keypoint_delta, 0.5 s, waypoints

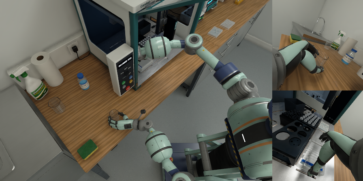R 47 884 827, -9 99 11, 71 -2 71, 96, tips 15 -21 118, 21 114 119, 4 113 123, -13 113 118. L -135 926 422, -58 43 69, 81 19 56, 47, tips 16 -16 124, 21 -79 125, 4 -77 125, -12 -73 122. Camera 1826, -1 84 55, 100 1 0

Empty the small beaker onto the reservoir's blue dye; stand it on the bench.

R499500500t499517505i500496502m500487503r500495502 L500503501488498491513504507t498478495i500512499m500507499r499501500
